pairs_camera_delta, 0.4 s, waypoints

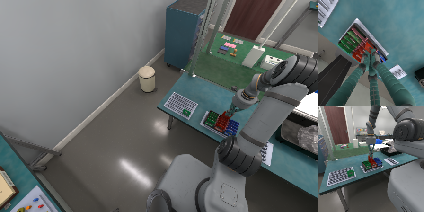R 466 52 792, 0 54 84, 56 -70 45, 5. Base. Camera 1585, 0 -54 -84

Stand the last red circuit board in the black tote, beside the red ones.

position x=+0 y=+22 z=+35 rotation rx=+0.2 ry=-0.1 rz=+0.0 grip=-5 | base forward=+0 left=+0 turn_left=+0.0
